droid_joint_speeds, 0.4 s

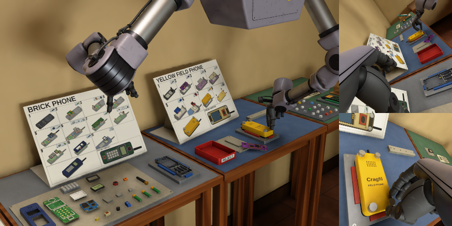R joints -40 7 93 -40 -34 79, 185 -369 60, 0 1 -100, 74 -68 -1, 19, tips 15 30 125, 22 64 126, 5 64 125, -11 40 66, -27 38 59. L joints -18 53 125 90 -68 -58, 319 281 293, 0 -17 -99, -18 97 -17, 96, tips 15 12 123, 26 -105 124, 5 -106 125, -16 -106 122, -40 -102 103. Torso joints 736. Base. Camera -834 987 767, 73 -58 -36, -63 -78 -3

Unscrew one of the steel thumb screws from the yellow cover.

[0.49, -0.32, -0.12, 0.06, -1.53, 1.29, 0.81, 0.000, 0.000, 0.000, 0.000, 0.000, 0.000, 0.000, 0.000, 0.000, 0.000, 0.000, 0.000, 0.000, 0.000, 0.000, 0.00, -0.01, 0.00, 0.00, 0.00, 0.00, 0.00, 0.000, 0.000, 0.000, 0.000, 0.000, 0.000, 0.000, 0.000, 0.000, 0.000, 0.000, 0.000, 0.000, 0.000, 0.000, 0.000, 0.000, 0.000, 0.000]
